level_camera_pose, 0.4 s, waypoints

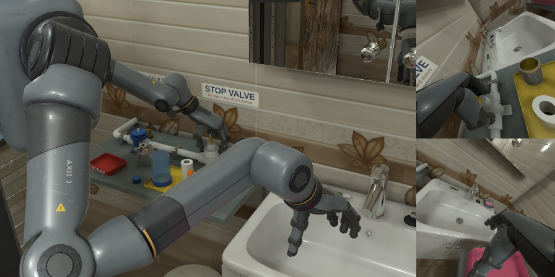R 172 603 716, 0 100 1, 82 0 57, 96, tips 17 -13 122, 29 106 123, 6 107 125, -18 107 121. L -25 751 1319, 0 100 1, -100 0 9, 38, tips 16 -20 123, 26 -75 124, 6 -74 124, -13 -41 57. Base. Camera 819, -2 48 88, 100 5 0
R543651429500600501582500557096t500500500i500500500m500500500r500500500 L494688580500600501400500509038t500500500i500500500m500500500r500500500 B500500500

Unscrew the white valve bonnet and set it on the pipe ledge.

L494688579500600501419501441023t504475494i499513498m500510497r500499499
